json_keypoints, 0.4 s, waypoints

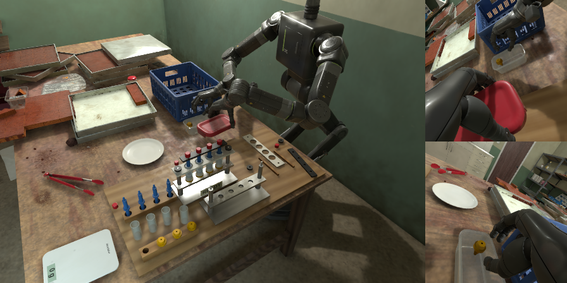R 542 -51 112, 41 9 -91, 90 -22 38, 33, tips 15 23 125, 24 71 125, 6 71 126, -10 40 66, -21 39 60. L 507 212 218, -8 -3 -100, -37 93 0, 93, tips 14 7 124, 21 -102 125, 4 -101 126, -13 -101 122, -27 -98 106. Base. Camera 885 1133 886, -26 -74 -62, -94 33 1
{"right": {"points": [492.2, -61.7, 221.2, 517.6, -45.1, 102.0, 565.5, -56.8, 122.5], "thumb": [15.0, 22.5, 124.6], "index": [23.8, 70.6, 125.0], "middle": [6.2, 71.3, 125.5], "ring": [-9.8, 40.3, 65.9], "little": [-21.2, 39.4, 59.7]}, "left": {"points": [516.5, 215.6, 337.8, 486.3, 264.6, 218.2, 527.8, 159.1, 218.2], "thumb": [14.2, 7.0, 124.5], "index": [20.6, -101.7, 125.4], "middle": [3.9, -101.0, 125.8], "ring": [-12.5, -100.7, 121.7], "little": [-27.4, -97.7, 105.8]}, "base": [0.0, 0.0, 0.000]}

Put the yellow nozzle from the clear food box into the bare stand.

{"right": {"points": [523.5, -40.6, 220.9, 539.4, -49.3, 99.4, 589.5, -47.5, 117.5], "thumb": [15.1, 21.9, 123.9], "index": [23.8, 70.8, 125.0], "middle": [6.1, 71.6, 124.8], "ring": [-9.8, 40.4, 65.7], "little": [-21.0, 39.4, 59.8]}, "left": {"points": [516.6, 215.7, 337.5, 489.1, 257.9, 217.9, 525.3, 165.9, 218.0], "thumb": [16.2, -40.0, 124.5], "index": [19.7, -75.0, 128.5], "middle": [4.1, -87.9, 126.5], "ring": [-12.5, -91.7, 123.7]}}
